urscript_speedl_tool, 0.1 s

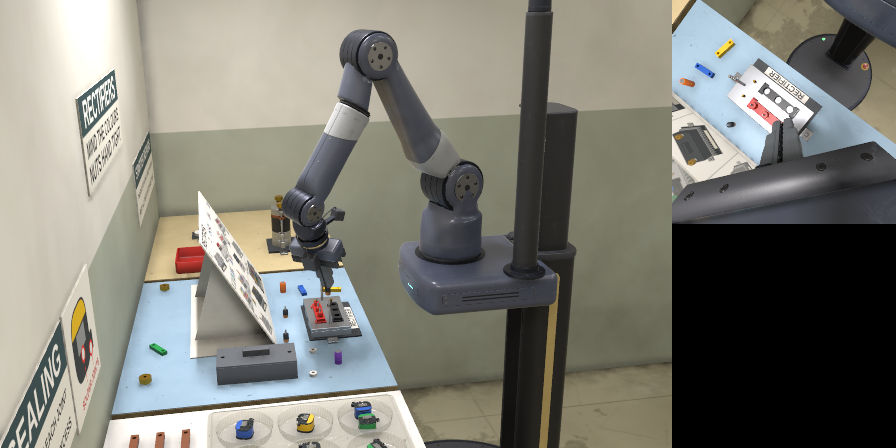R -36 639 1545, 19 90 38, 89 0 -45, 3. Base. Camera 771, -1 31 95, 100 2 0

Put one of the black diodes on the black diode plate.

speedl(in_tool([-0.007, 0.016, 0.166, -0.08, 0.00, 0.17]), a=5)
rq_move(254)
set_base([0.000, 0.000, 0.00])
